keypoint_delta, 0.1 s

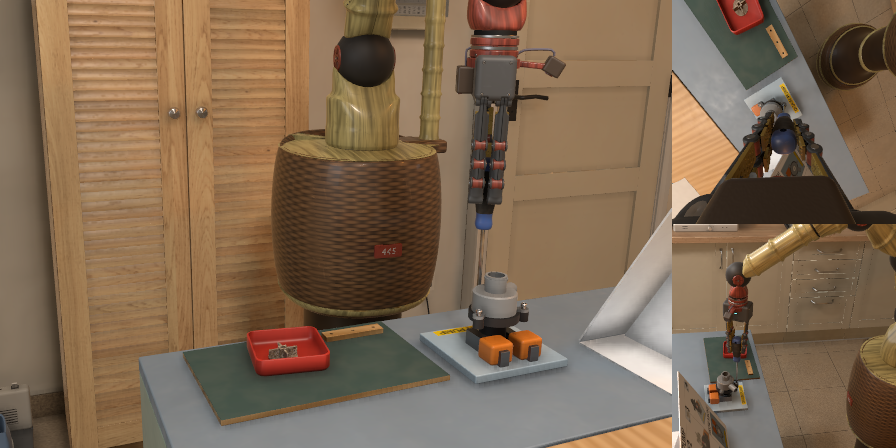R 211 207 1006, 0 100 0, 8 0 100, 30. Base. Camera 445, 0 26 97, 100 -2 0

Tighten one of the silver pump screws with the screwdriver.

R501504502482499515520499482 B500500500
